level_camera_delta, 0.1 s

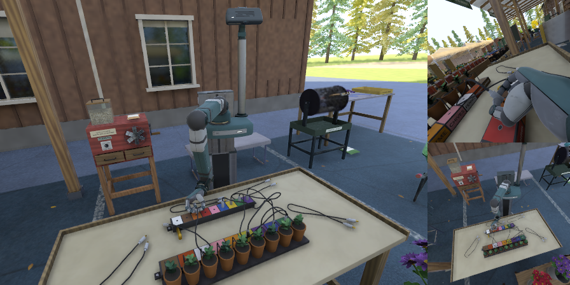R -106 655 780, 31 34 -89, -93 -8 -36, 1, tips 19 35 106, 19 57 108, 6 45 62. Base. Camera 712, -2 37 93, 100 5 0

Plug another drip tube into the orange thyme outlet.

R500505500499499502499t502519489i504481486m500500500 B500500500
